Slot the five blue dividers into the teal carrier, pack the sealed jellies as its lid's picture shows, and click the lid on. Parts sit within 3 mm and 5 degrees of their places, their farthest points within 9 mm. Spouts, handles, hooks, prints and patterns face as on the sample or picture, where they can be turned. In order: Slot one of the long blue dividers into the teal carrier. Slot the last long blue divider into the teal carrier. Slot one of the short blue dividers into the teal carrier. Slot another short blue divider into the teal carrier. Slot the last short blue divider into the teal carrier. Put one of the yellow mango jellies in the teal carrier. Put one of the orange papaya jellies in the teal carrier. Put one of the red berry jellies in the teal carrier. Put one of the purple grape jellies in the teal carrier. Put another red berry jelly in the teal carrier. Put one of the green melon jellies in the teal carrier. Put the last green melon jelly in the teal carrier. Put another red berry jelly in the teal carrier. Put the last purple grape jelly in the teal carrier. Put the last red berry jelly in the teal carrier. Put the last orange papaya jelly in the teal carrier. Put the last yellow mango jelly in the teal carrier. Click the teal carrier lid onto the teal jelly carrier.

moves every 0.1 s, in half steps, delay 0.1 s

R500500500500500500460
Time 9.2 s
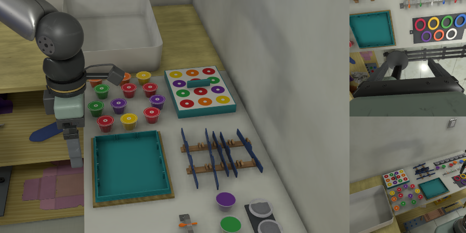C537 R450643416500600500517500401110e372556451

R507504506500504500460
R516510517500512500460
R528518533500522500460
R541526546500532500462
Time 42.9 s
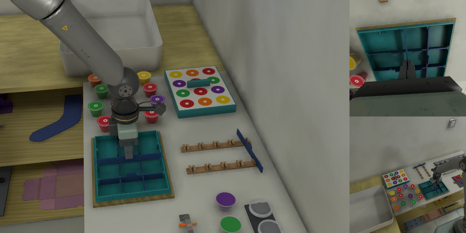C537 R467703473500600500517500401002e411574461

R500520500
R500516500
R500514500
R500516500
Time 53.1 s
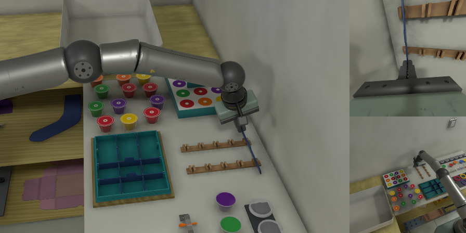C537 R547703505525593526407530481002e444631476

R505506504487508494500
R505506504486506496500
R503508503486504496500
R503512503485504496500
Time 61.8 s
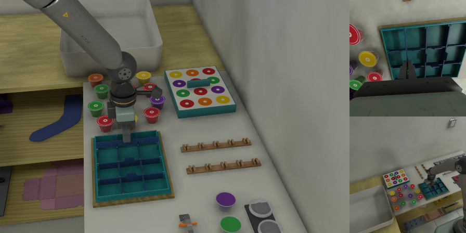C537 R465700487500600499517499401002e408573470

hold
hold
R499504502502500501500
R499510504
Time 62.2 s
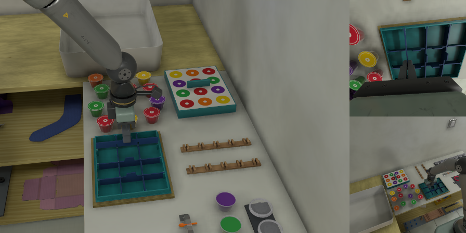C537 R465700488500600500517500401002e409573470

R499516502
R499522502
R500522500
R500520500
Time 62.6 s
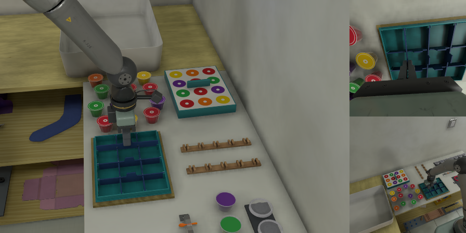C537 R465704488500600500517500401002e410574470

R500516500
R500514500
R500518500
R500522500
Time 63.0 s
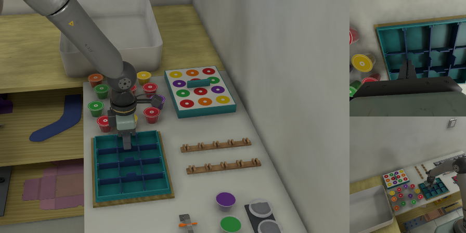C537 R465707488500600500517500401002e413576471

R500516500
R500508500
R500506500
hold
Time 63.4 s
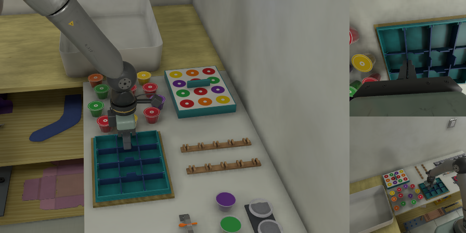C537 R465707488500600500517500401002e412576471

hold
R500504500500500500540
R500504500500500500540
R500504500500500500540
hold
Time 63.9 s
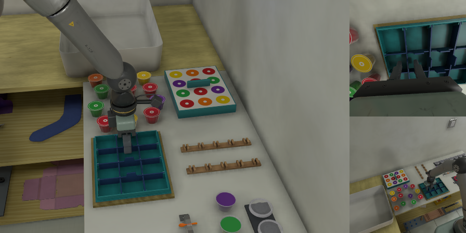C537 R465707488500600500517500401042e412576471

hold
hold
R500490500
R500476500
R500462508500494500500
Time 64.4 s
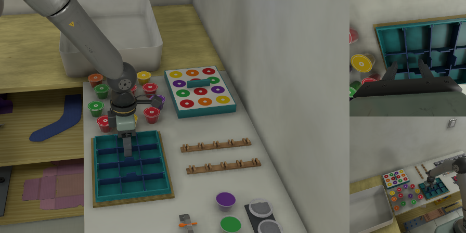C537 R465707488500600500517500401057e412576471

R499448520499484502500
R500450531500476500500
R500470539500470500500
R498486545500466500500
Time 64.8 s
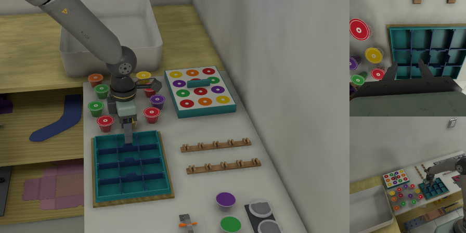C537 R465697492500600500527500404057e407572470

R498494547500464500500
R498498547500464500500
R499500548500464500500
R499502548500464500500
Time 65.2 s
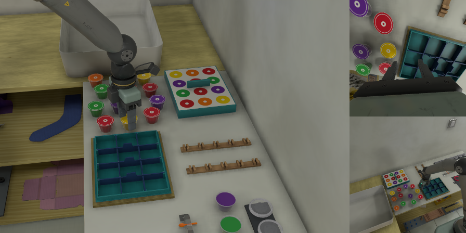C537 R464695502500600500552500414057e407572472

R498504547500464500500
R500508546500464500500
R498514545500466500500
R499520535500474500500
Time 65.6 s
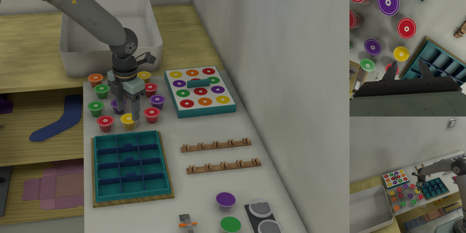C537 R464695512500600500573500432057e409575475

R499522520500486500500
R500516506500494500500
R500508500
R500502500
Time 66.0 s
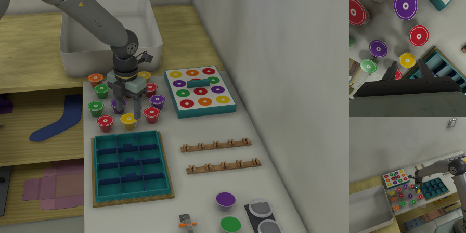C537 R464700517500600500582500442057e412578478

hold
hold
R500512500
R500522500
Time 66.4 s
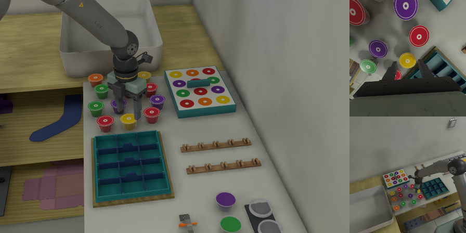C537 R464700517500600500582500442057e413578478

R500526500
R498520501
R499512502
R500504500
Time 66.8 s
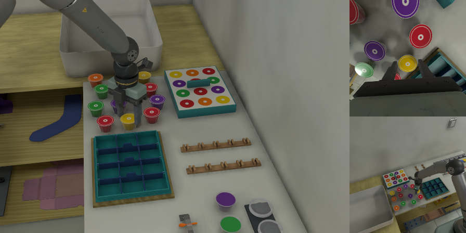C537 R464705518500600500582500442057e415580479

hold
hold
R500500500500500500497
R500500500500500500496
hold
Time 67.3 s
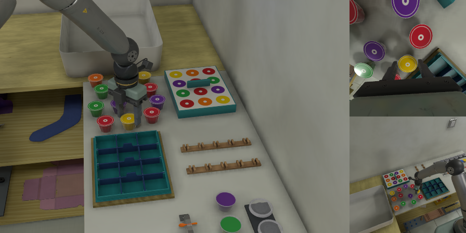C537 R464705517500600500582500442054e415580479

R500500500500500500497
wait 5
R500496500
R500484500
R501466498
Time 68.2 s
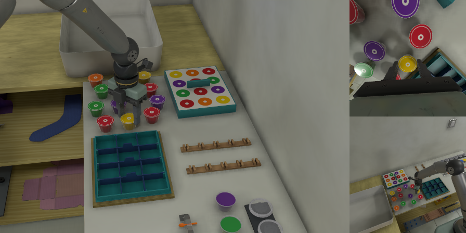C537 R464705517500600500582500442051e415580479

R506442487
R510428470
R521442439
R529470415
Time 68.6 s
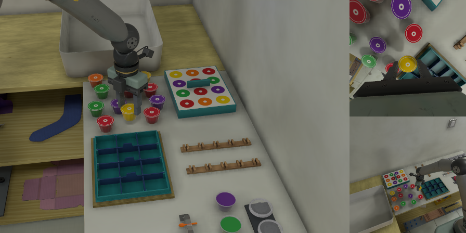C537 R465692513500600500582500442051e410575475

R535490402
R536496400
R536498400
R536500400
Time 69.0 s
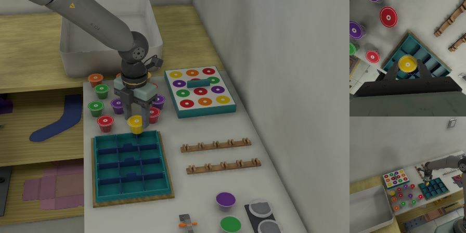C537 R473689491500600500582500442051e409573464

R536500400498500499500
R536500400
R536504400
R535510404
